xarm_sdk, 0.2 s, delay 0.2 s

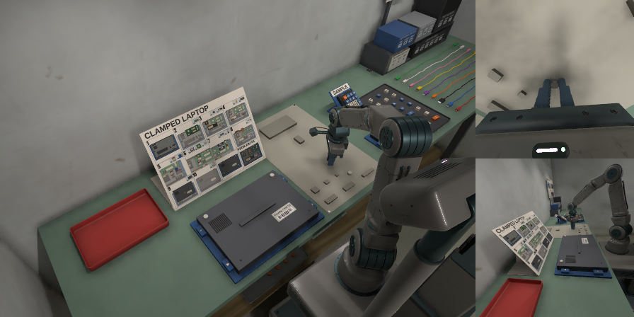R 416 -187 15, 0 0 -100, 80 -60 0, 15. Base. Camera -131 597 986, 58 -37 -73, -56 -83 -2
arm.set_servo_cartesian([416.3, -186.6, 14.8, 179.9, 0.1, 53.2])
arm.set_gripper_position(112)
base.move(0.0, 0.0, 0.0)

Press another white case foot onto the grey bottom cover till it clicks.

arm.set_servo_cartesian([416.4, -186.6, 21.2, 179.9, 0.1, 53.3])
arm.set_gripper_position(4)
base.move(0.1, 0.0, 0.0)
